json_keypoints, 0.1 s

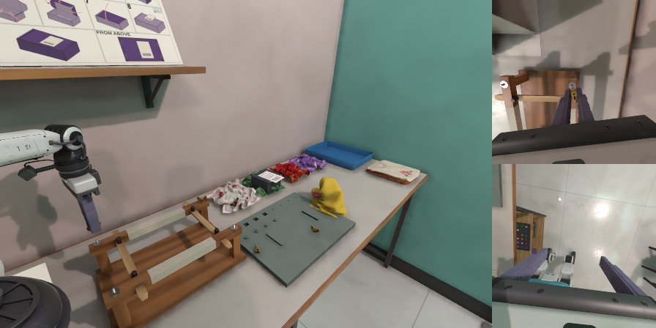R 416 -145 416, 0 0 -100, 0 -100 0, 128. L 149 739 192, 0 0 -100, -14 99 0, 14. Base. Head 49 24. Camera 131 69 613, 60 69 -41, 75 -66 0
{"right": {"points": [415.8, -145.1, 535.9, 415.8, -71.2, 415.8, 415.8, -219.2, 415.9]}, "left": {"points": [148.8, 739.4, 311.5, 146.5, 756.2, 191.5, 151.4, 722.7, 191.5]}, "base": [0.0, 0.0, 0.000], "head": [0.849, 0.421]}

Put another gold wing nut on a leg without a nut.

{"right": {"points": [416.0, -145.2, 535.6, 416.0, -71.3, 415.5, 416.0, -219.3, 415.6]}, "left": {"points": [150.3, 738.1, 308.5, 149.0, 748.1, 188.5, 151.9, 728.2, 188.5]}, "base": [-0.3, 0.0, 0.000]}
